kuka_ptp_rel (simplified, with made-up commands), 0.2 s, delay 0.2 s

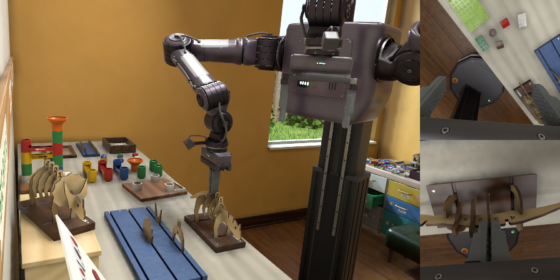R joints 90 53 -120 126 -65 -17 -1, 322 -199 133, -1 0 -100, -34 -94 0, 3. L joints 150 28 -137 113 -59 42 -165, 442 158 413, 0 0 -100, 50 -87 0, 110. Torso joints 791. Camera 1110 506 512, -71 -67 -21, -69 72 7

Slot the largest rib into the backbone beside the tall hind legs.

R: GRIP(15.9)
